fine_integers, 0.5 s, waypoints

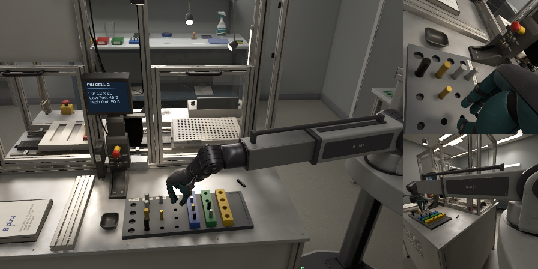R 805 -137 989, 0 -1 -100, 60 -80 1, 15, tips 15 32 122, 24 62 123, 6 62 123, -9 32 76, -18 32 67. Base. Camera 1042 682 1718, -32 -81 -49, -94 35 2
80520,-13745,98878,29707,9986,13,1468,1522,3250,12206,2351,6193,12274,587,6243,12317,-863,3152,7647,-1800,3217,6700,0,0,0

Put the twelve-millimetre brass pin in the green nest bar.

85864,-14733,96981,29776,10012,-1,1503,1525,3281,12210,2352,6295,12274,584,6236,12319,-874,3137,7745,-1796,3276,7092,17,23,-3
